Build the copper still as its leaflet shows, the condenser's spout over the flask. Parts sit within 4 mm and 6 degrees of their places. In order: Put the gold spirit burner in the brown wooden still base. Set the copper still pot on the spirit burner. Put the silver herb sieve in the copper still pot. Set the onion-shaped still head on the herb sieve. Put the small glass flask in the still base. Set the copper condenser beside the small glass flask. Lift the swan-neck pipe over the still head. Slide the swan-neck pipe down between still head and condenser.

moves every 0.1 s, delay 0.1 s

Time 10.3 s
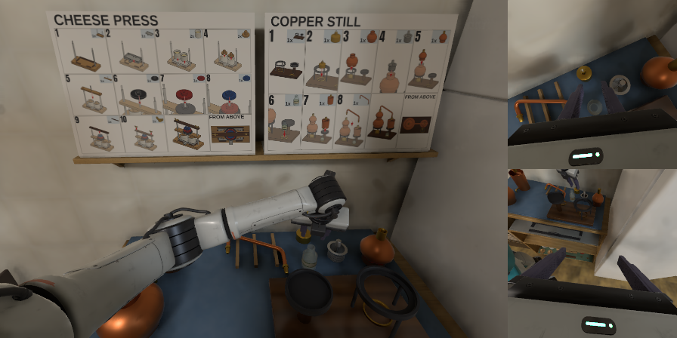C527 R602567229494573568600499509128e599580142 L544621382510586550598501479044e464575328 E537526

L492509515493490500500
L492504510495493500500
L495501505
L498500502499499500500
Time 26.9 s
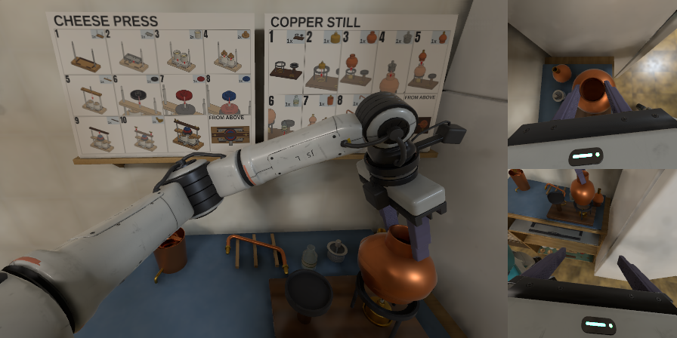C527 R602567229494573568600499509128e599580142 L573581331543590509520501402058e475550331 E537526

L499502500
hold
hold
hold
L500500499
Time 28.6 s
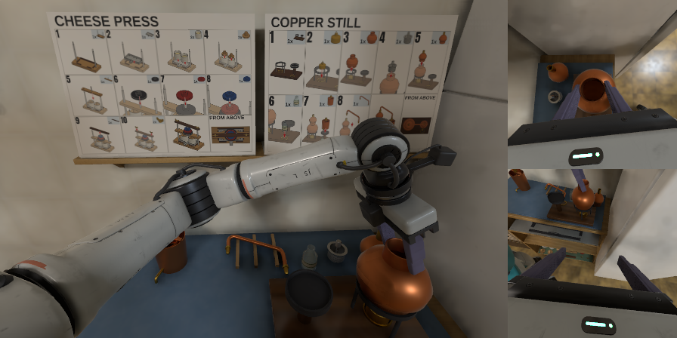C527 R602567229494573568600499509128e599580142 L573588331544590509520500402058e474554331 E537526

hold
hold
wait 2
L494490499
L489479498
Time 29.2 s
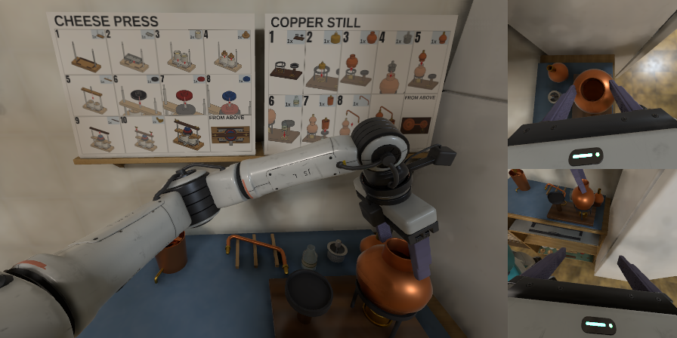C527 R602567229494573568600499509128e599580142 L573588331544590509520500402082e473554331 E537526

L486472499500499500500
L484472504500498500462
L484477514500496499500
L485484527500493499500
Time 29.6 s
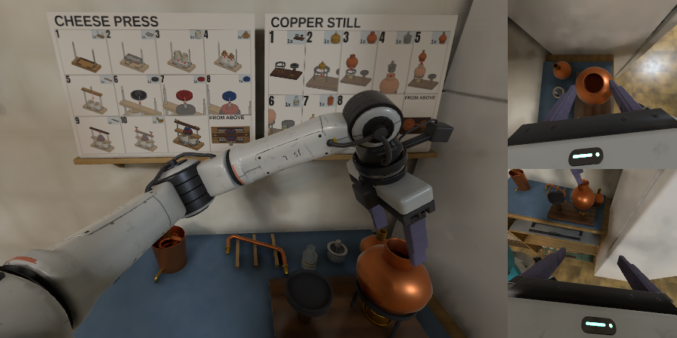C527 R602567229494573568600499509128e599580142 L567577331544589510521500402082e470550333 E537526

L484493539501489498500
L484502546502486497500
L486515545502485497500
L489525541501485497500
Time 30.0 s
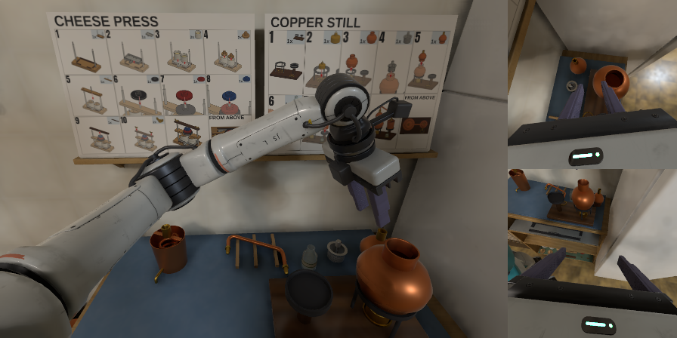C527 R602567229494573568600499509128e599580142 L560574347545588518536501407044e463548335 E537526

L493535535501487498500
L497542530502489498500
L500547525502490498500
L501548522501491498500
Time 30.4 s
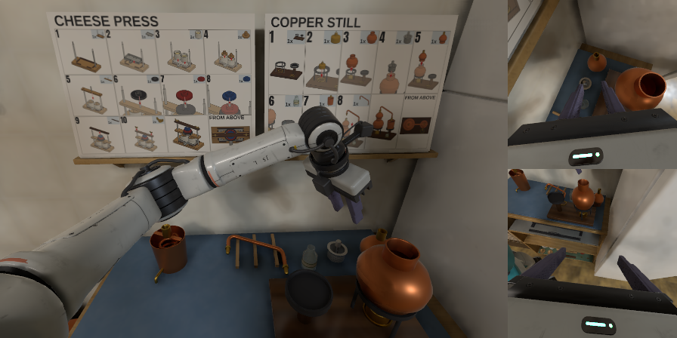C527 R602567229494573568600499509128e599580142 L557588363543586528554500416044e458556335 E537526

L503548519501493498500
L504545516501495499500
L503535512501496499500
L502525507501497499500
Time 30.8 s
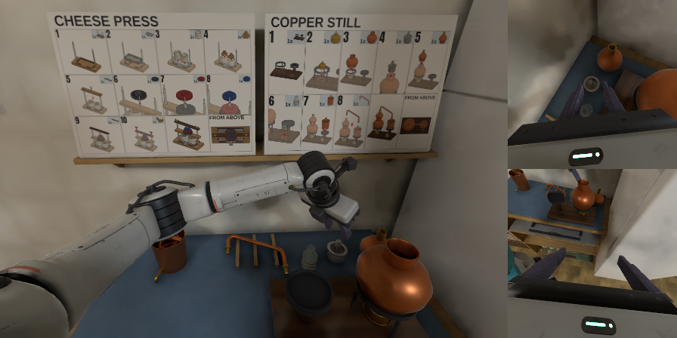C527 R602567229494573568600499509128e599580142 L558609371541585534563500422044e458565333 E537526

L501513503
hold
hold
hold
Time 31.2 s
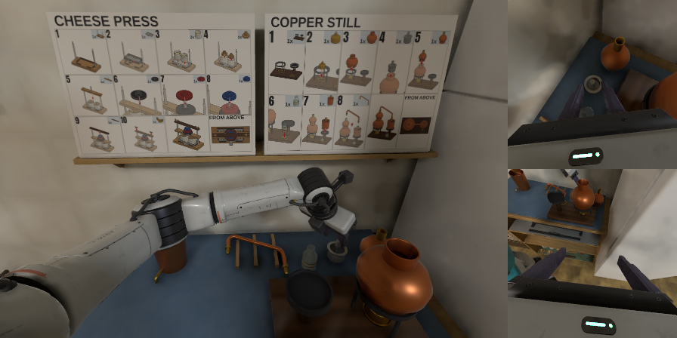C527 R602567229494573568600499509128e599580142 L558616373541584535565500424044e458568332 E537526

hold
L504507503
L508515506
L509519507
L509518507
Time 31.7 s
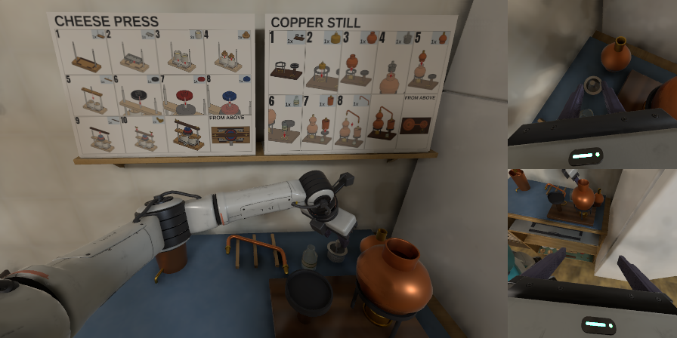C527 R602567229494573568600499509128e599580142 L560619375541584535565500424044e460569331 E537526

L507516506500500500500
L506513505
L504507503
hold
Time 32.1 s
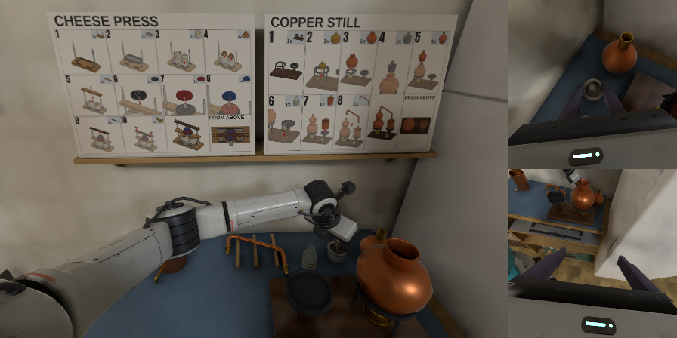C527 R602567229494573568600499509128e599580142 L563626378541584535565500424044e464571330 E537526

hold
L499499500500500500460
L499500501500500500460
L500500501500500500460
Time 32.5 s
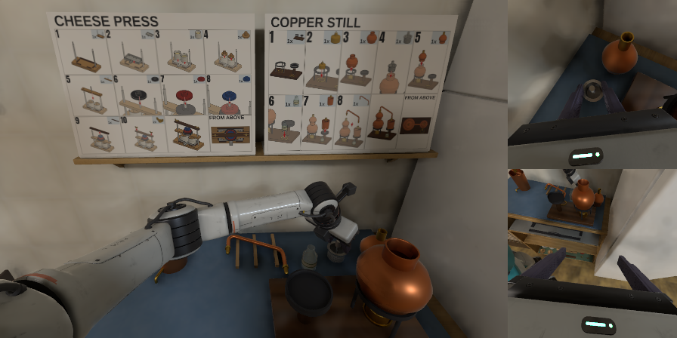C527 R602567229494573568600499509128e599580142 L564627378541584535565500424044e465571329 E537526

L500500500
hold
L500500500500500500477
hold
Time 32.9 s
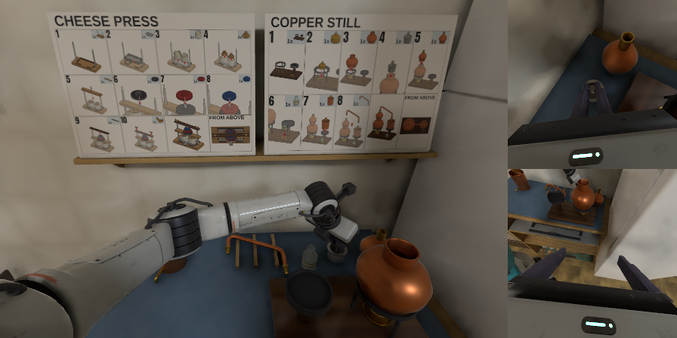C527 R602567229494573568600499509128e599580142 L564627378541584535565500424015e465571329 E537526

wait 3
L498490498
L495480496
L490472491
L486469486
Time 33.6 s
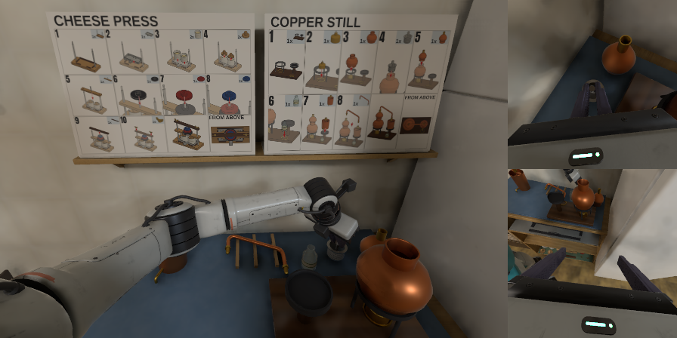C527 R602567229494573568600499509128e599580142 L563623377541584535565500424015e463569330 E537526

L489461485500502500500
L494454485499503500500
L498450484499504500500
L500449483500505501500
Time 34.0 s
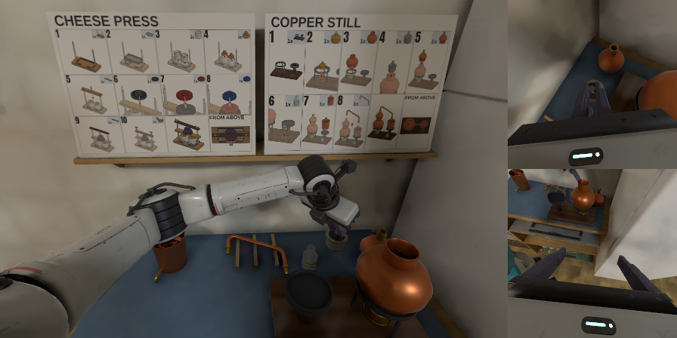C527 R602567229494573568600499509128e599580142 L558606371542584534563500422015e457564333 E537526

L501448482500506501500
L502449480499506500500
L505450478500507500500
L509453475500509500500
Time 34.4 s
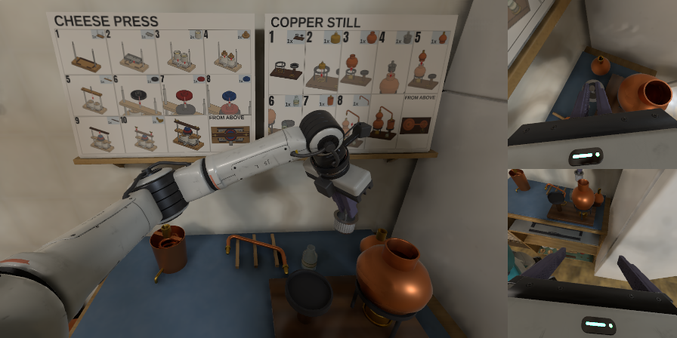C527 R602567229494573568600499509128e599580142 L558583363545584531557500418015e459554335 E537526

L514458469500511500500
L518465464500512500500
L522476458500513500500
L522488456500513500500
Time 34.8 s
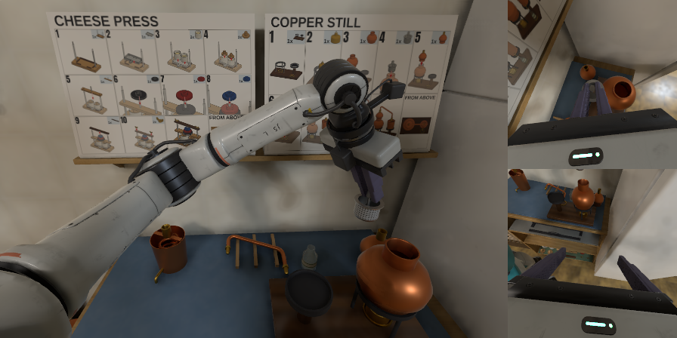C527 R602567229494573568600499509128e599580142 L564565350549584523543500410015e466545334 E537526

L518500462500510500500
L513509472500506500500
L508516484499503500500
L503517494
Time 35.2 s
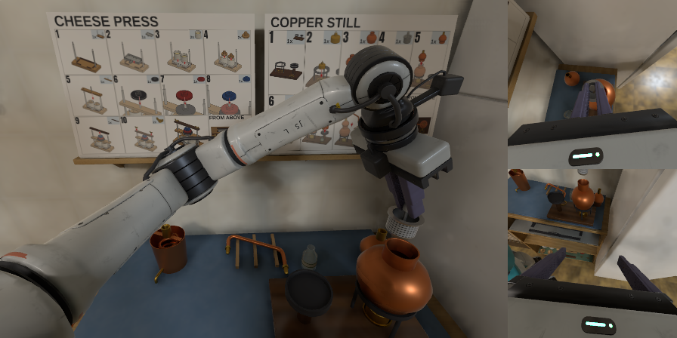C527 R602567229494573568600499509128e599580142 L572564333551584516529501404015e473544332 E537526

L501512498500501499500
hold
hold
hold
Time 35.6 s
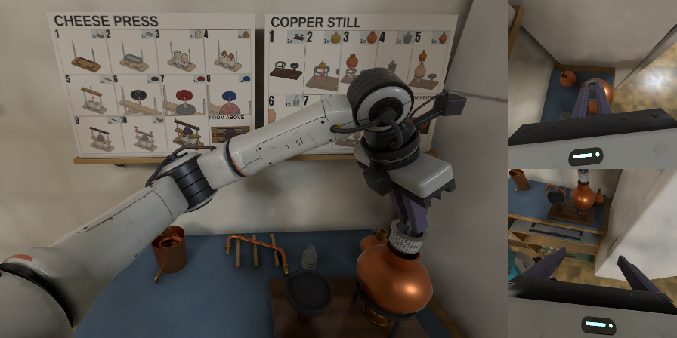C527 R602567229494573568600499509128e599580142 L573569331552584515527500404015e472547332 E537526

L500501500
L500503500
L500505500
L500505500
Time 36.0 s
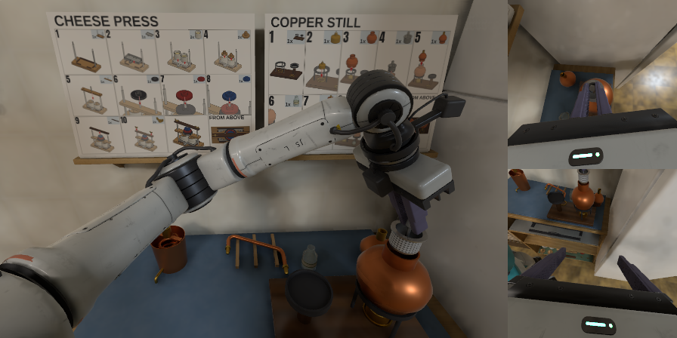C527 R602567229494573568600499509128e599580142 L573570331552584515527500404015e472548332 E537526

L500505500
L500505500
L500506500
L500506500
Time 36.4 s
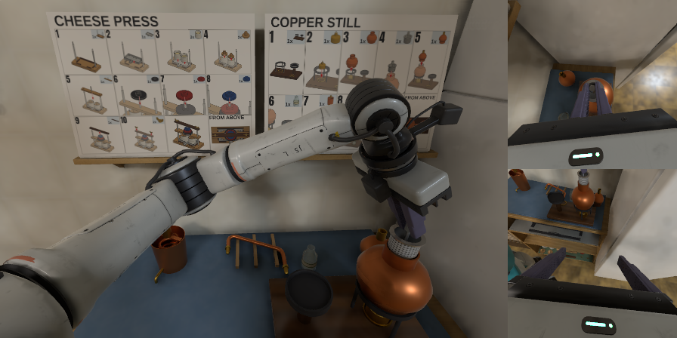C527 R602567229494573568600499509128e599580142 L573572331552584515527500404015e472549333 E537526

L500505500
L500505499
L500506499
L500506500
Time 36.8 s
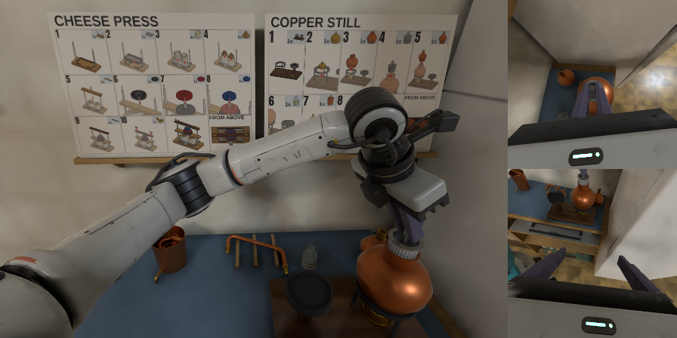C527 R602567229494573568600499509128e599580142 L573574331552584515528500404015e471550333 E537526

L500505500
L500505500
L500506500
L500506501
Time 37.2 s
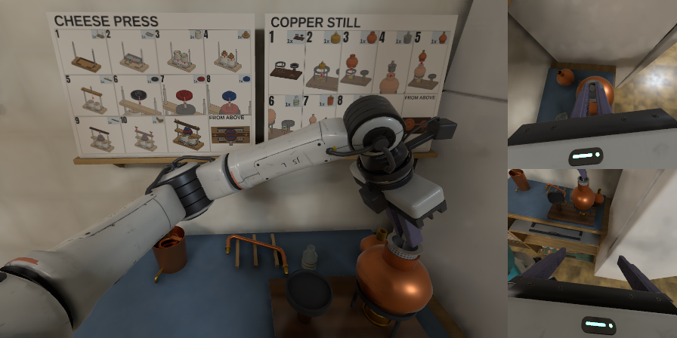C527 R602567229494573568600499509128e599580142 L573577331552584515527500404015e471552333 E537526

L500506501
L499506500
L499504499
L500501500
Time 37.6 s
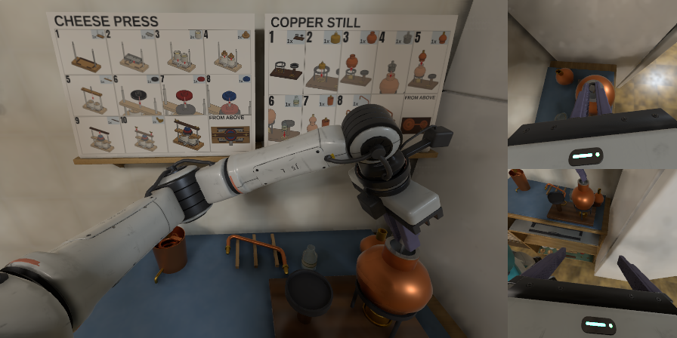C527 R602567229494573568600499509128e599580142 L573580331552584515528500404015e470553333 E537526

hold
hold
L500501500500500500525
hold
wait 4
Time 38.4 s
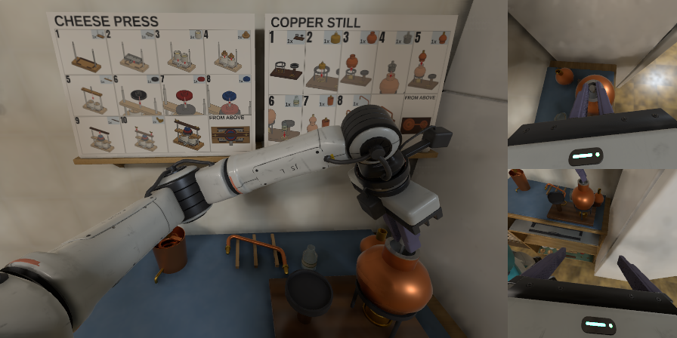C527 R602567229494573568600499509128e599580142 L573580331552584515528500404029e470553333 E537526

hold
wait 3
L494490499
L488480497
L485475497
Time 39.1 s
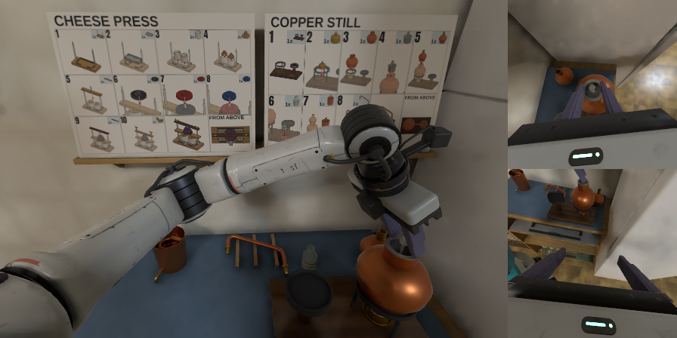C527 R602567229494573568600499509128e599580142 L572578331552584515528500404040e469553333 E537526

L486475499500499501512
L492479508500497500500
L500487519499496500500
L507494532500493499500
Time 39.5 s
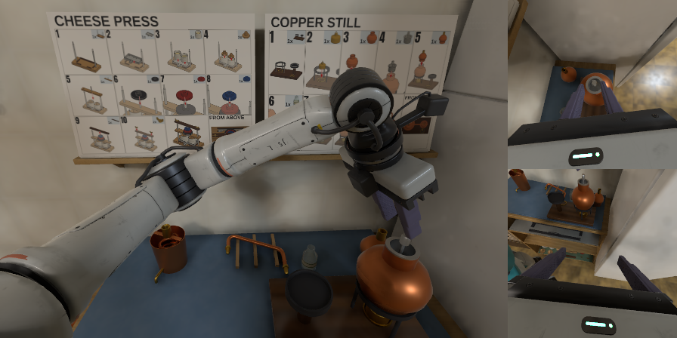C527 R602567229494573568600499509128e599580142 L567568332552584516529500404040e467548334 E537526

L512501541501491498500
L514511543501489498500
L514521541501489497500
L515531535502491497500
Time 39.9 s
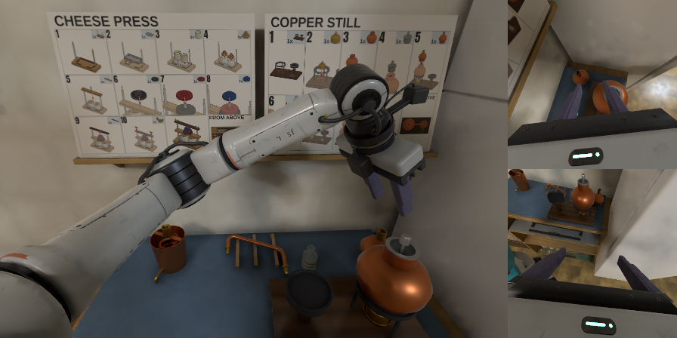C527 R602567229494573568600499509128e599580142 L571568348551583523542500409052e470546333 E537526

L516539530502492498500
L517543525501493499500
L517545522501494499500
L516544520502495498500
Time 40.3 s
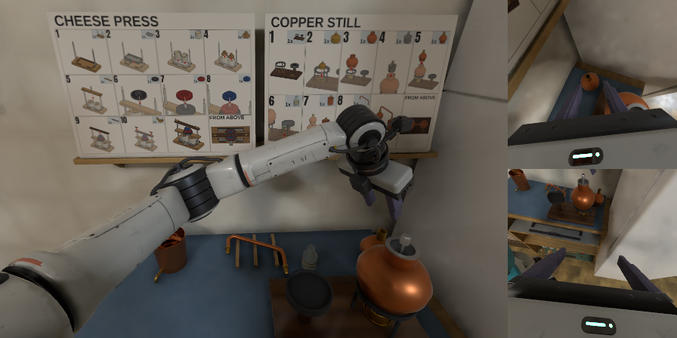C527 R602567229494573568600499509128e599580142 L578584362549582530552500415052e474553332 E537526

L515541517501496498500
L512533512501497499500
L508524509
L505513504
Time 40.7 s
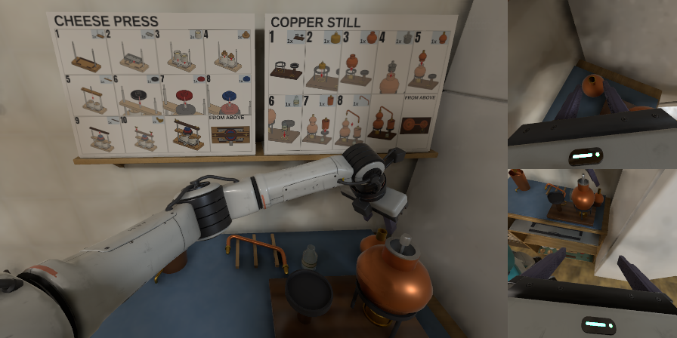C527 R602567229494573568600499509128e599580142 L584601369549580534558500418052e479559328 E537526

hold
hold
hold
L505508504
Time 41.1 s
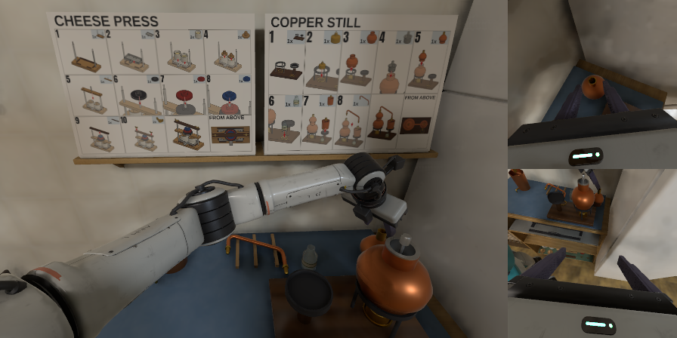C527 R602567229494573568600499509128e599580142 L585604370549580535558500419052e480561328 E537526

L509515507
L511518507
L511517507
L510515506
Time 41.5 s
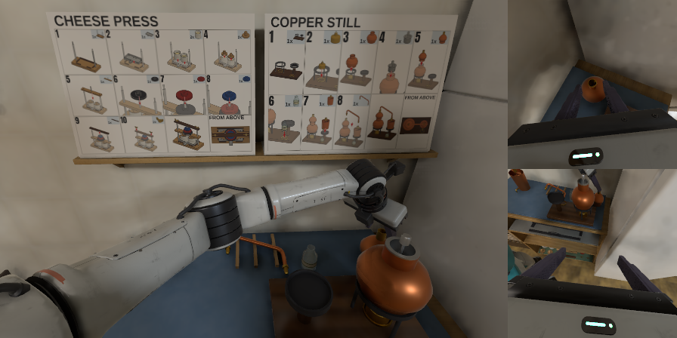C527 R602567229494573568600499509128e599580142 L588610373549580535558500418052e484562325 E537526

L508512505
L504507503
hold
hold
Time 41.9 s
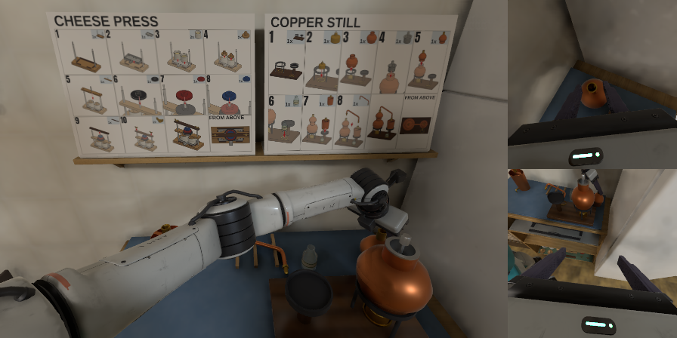C527 R602567229494573568600499509128e599580142 L591615375549580535558500418052e489562322 E537526

L500500500500500500460
L500501500500500500460
L500500500500500500460
L500500500500499500460
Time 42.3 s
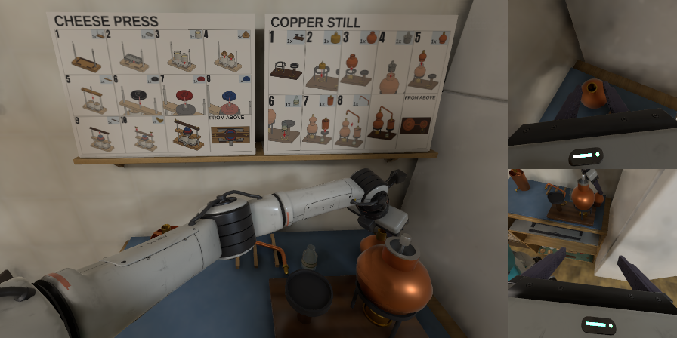C527 R602567229494573568600499509128e599580142 L591615375549580535558500418046e489562322 E537526

L500500500500499500476
L500500500500500500500
hold
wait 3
L500488500
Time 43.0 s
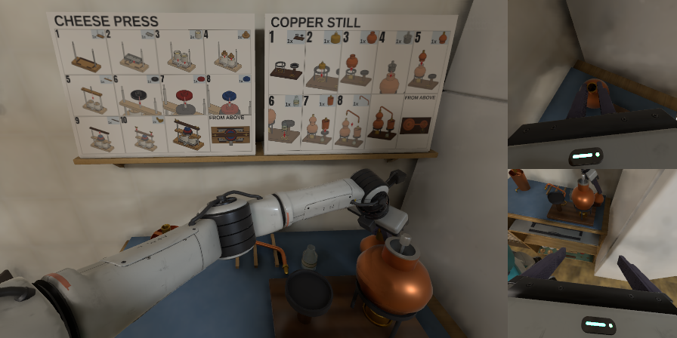C527 R602567229494573568600499509128e599580142 L591615375549580535558500419023e489562322 E537526

L500476500
L500465497500501500500
L498461493501502500500
L496455488502502500500
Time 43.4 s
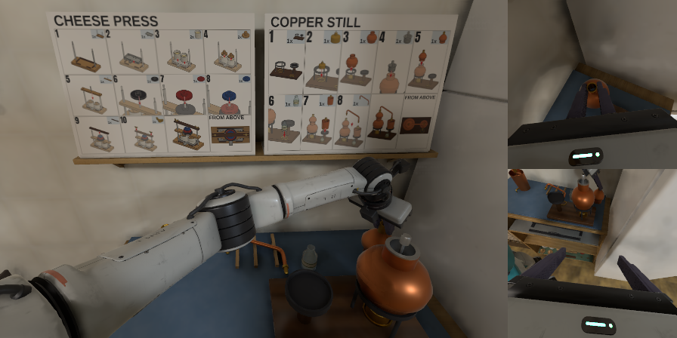C527 R602567229494573568600499509128e599580142 L591607374548580535558500419023e489559324 E537526

L494451484502503500500
L494449482502504500500
L493449481502505501500
L492450479502505501500
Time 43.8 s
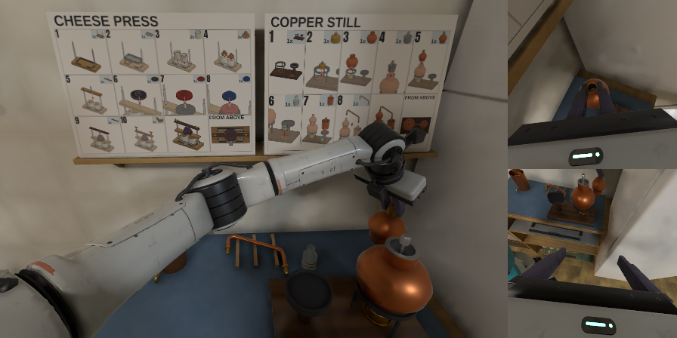C527 R602567229494573568600499509128e599580142 L589586368550579535554503416023e484551327 E537526

L491450479502506500500
L490451478503507500500
L488453476503507501500
L486455473504508501500
